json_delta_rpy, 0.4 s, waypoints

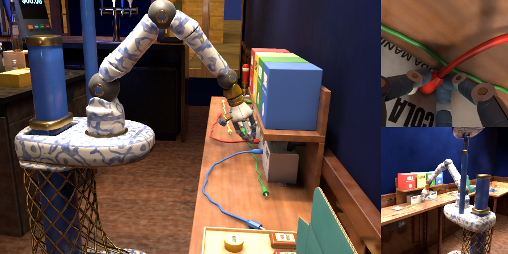R 593 123 49, 38 8 -92, -22 97 -1, 7, tips 0 -25 145, 5 2 147, -5 1 147. Base. Camera 623 -1240 503, -18 94 -29, 98 20 1

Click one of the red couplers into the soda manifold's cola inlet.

{"arm": {"position": {"x": 12.7, "y": 1.6, "z": 0.1}, "rotation": {"roll": 0.1, "pitch": -0.4, "yaw": 0.2}, "grip": 0.27, "thumb": {"thumb_x": 0.0, "thumb_y": 30.4, "thumb_z": -16.6}, "index": {"index_x": -38.3, "index_y": -21.2, "index_z": -40.1}, "middle": {"middle_x": 37.4, "middle_y": -21.1, "middle_z": -40.7}}, "base": {"forward": 0.2, "left": 0.0, "turn_left": 0.0}}
